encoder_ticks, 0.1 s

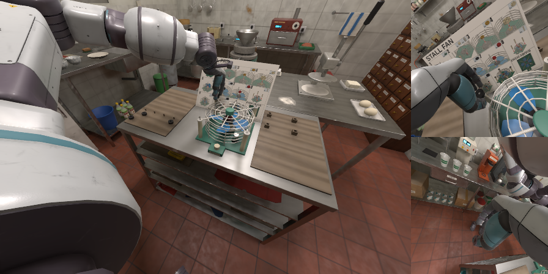R joints 167 53 -136 89 -46 115 32, 620 -439 285, 0 0 -100, -100 9 0, 36, tips 21 30 153, 30 86 155, 6 86 155. L joints -10 111 33 108 68 -56 67, 741 493 144, -1 -1 -100, -92 -38 1, 34, tips 21 -31 153, 30 -85 154, 6 -85 154. Torso joints 363. Base. Head 45 45. Camera 215 58 495, 50 50 -70, 71 -71 0
3948,2651,498,3064,1528,3359,2415,36,21,30,153,30,86,155,6,86,155,1939,3316,2428,3275,2823,1409,2807,34,21,-31,153,30,-85,154,6,-85,154,363,0,0,2048,2559,2556

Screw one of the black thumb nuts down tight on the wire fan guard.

3946,2651,498,3064,1528,3358,2415,36,21,30,153,30,86,155,6,86,155,1906,3382,2441,3274,2796,1268,3085,34,22,-30,153,30,-85,154,6,-85,154,363,0,0,2048,2557,2556
